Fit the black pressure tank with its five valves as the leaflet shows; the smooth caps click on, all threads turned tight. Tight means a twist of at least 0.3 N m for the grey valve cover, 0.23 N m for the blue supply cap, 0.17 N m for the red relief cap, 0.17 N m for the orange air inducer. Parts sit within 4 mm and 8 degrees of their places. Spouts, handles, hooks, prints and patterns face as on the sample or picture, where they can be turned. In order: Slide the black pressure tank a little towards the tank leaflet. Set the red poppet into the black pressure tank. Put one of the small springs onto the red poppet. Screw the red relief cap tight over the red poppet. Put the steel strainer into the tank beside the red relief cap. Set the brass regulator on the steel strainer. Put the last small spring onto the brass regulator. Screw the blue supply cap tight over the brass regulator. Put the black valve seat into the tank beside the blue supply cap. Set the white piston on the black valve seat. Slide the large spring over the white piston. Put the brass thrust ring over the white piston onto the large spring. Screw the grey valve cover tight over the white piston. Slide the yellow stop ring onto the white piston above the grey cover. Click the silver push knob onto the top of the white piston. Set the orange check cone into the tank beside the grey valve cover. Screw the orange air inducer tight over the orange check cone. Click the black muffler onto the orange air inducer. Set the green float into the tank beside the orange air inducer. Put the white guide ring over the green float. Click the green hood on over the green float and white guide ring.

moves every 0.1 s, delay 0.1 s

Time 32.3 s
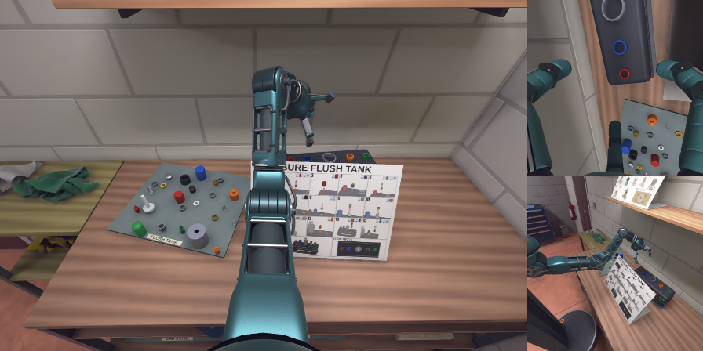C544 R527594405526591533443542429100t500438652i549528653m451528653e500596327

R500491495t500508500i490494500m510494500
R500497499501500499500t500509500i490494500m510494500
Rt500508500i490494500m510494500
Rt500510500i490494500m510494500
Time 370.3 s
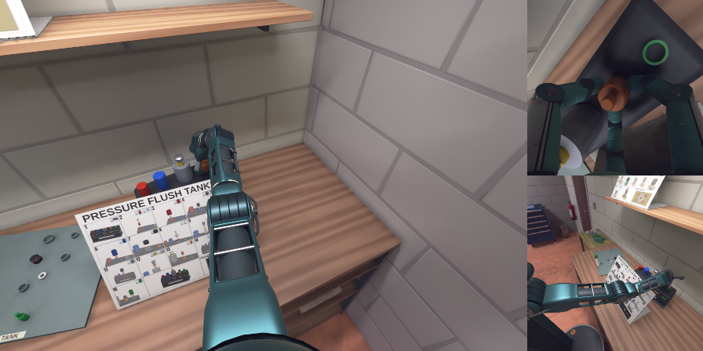C544 R446643417477594525563534430031t500476653i521512653m479512652e483595325

R501500500500494500500t500514494i484491492m515491492
Rt500526487i471483481m529483481
Rt500528485i468482477m532482477
hold
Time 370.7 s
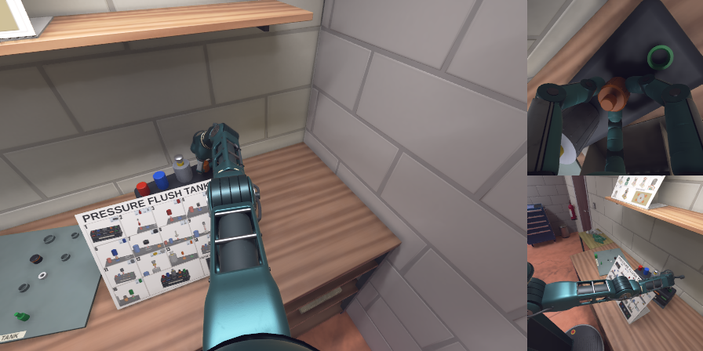C544 R446644417475594523570534437027t500478652i519511652m481511652e484587328

Rt500527485i468482478m532482478
R500499500501501500500t500527484i468482477m532482477
R500499500501507500500t500529483i466481475m534481475
R500499499500514500500t500529482i466480474m534480474
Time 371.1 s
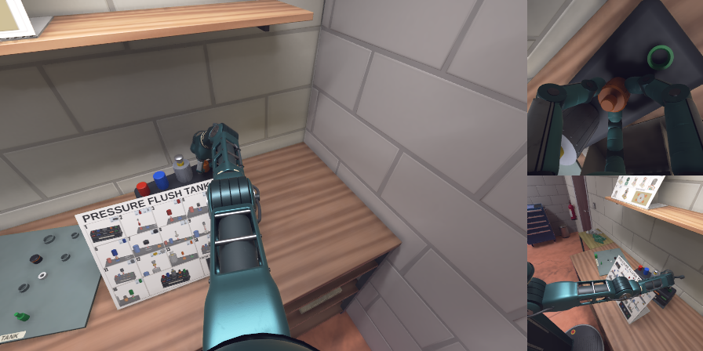C544 R446644417476594524567534434026t500479652i518511651m482511651e483591327

R500499499500518501500i465480474m535480474
R500499499501518501500t500530482
R500499499501517500500
R500499499501516500500
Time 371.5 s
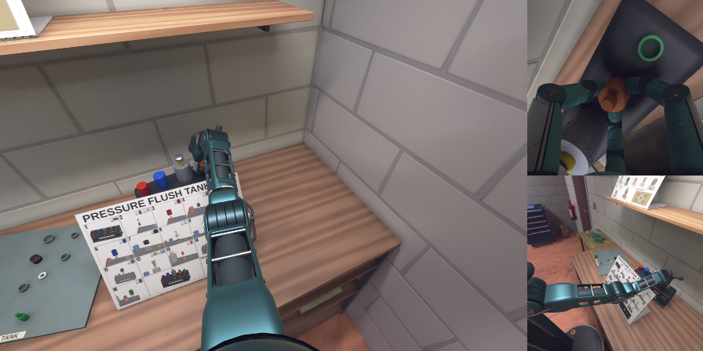C544 R446644417482594529551534421026t500479652i518511651m482511651e481599323

R500499499501510500500
hold
hold
R500499500500500501500t500528484i467481476m533481476
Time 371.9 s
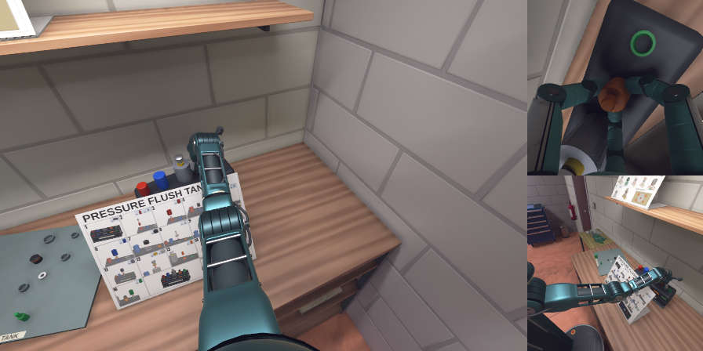C544 R446644417486594531541534415026t500479652i518511651m482511651e479602321

Rt500514494i482490491m518490491
Rt500499500i499500500m501500500
R500499500501501500500i501500500m499500500
Rt500499500i501501500m499501500
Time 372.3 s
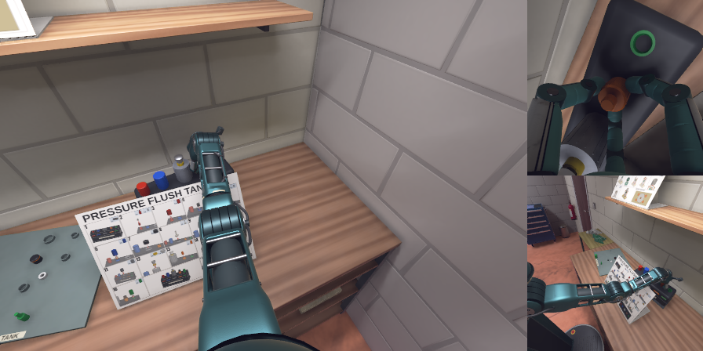C544 R446644417485594530541534415029t500477652i520511652m480511652e479602321

Rt500499499i501501499m499501499
Rt500498499i501501499m499501499
hold
Rt500499500
hold
R500500499500497500500t500499501i501500501m499500501
